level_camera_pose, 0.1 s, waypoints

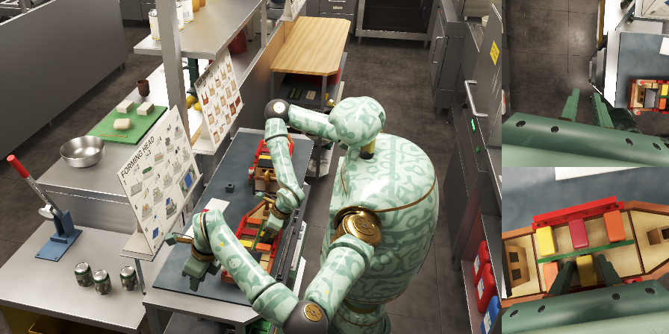R 27 1118 1204, -40 91 11, 25 -1 97, 47. L -153 904 805, -23 97 11, 42 0 91, 24. Base. Camera 2081, -1 57 82, 100 2 0
R507779551460591511525499597047 L462726451477597511542500591024 B500500500

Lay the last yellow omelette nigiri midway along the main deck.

R507779551461591510525500597047 L462726451477597512543499590024
